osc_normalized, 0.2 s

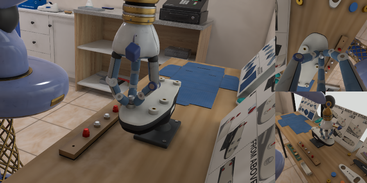R 521 -86 149, -1 1 -100, -98 18 1, 12, tips 0 -14 146, 14 7 146, -11 7 146. Base. Camera 703 -518 356, -34 86 -38, 91 40 8

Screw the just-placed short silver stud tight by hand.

[0.005, -0.002, -0.005, -0.015, 0.004, -0.543, 1.00, 0.000, 0.000, 0.000, -0.009, 0.002, -0.005, 0.000, 0.000, 0.000, 0.000, 0.000, 0.000]
